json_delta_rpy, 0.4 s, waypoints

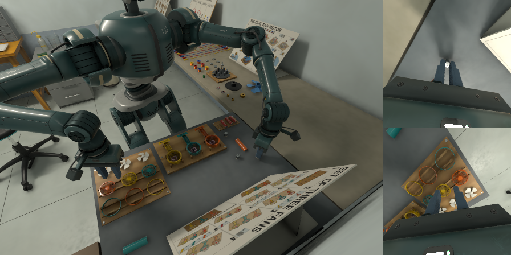R 325 -339 92, 0 0 -100, -67 -74 0, 32. L 575 138 15, 0 -1 -100, 21 -98 1, 11. Base. Camera 730 -356 592, -54 48 -69, 67 74 -2

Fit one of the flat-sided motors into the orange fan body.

{"right": {"rotation": {"roll": 0.1, "pitch": 0.0, "yaw": 0.6}}, "left": {"position": {"x": 0.0, "y": 0.0, "z": 11.5}, "rotation": {"roll": 0.0, "pitch": 0.0, "yaw": -0.1}, "grip": 0.00}, "base": {"forward": -0.4, "left": 0.0, "turn_left": 0.0}}
